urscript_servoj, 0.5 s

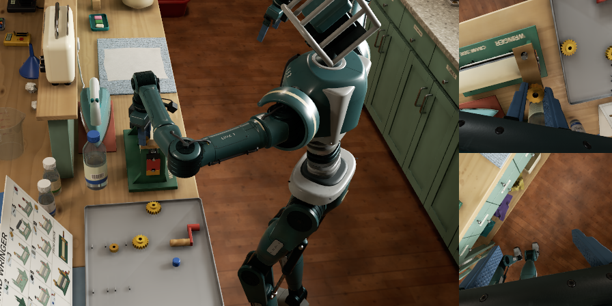R joints 135 74 -107 129 -76 94 -125, 356 -289 1193, 26 1 -96, 0 -100 -1, 110. L joints 83 64 -76 102 -92 98 50, 447 334 1066, 0 0 -100, -21 98 0, 24. Torso joints 473. Base. Camera -415 1521 2286, 33 -68 -65, -86 -50 9
servoj([2.3566, 1.2973, -1.8599, 2.2576, -1.3240, 1.6406, -2.1894]) # right
rq_move(0) # right
servoj([1.4399, 1.1217, -1.3264, 1.7883, -1.5972, 1.7111, 0.8741]) # left
rq_move(199) # left
set_torso([0.473])
set_base([0.000, 0.000, 0.0000])

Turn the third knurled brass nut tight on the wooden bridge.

servoj([2.3541, 1.2962, -1.8615, 2.2577, -1.3264, 1.6379, -2.1889]) # right
servoj([1.4349, 1.1209, -1.3228, 1.7815, -1.6025, 1.7074, -0.3160]) # left
rq_move(221) # left
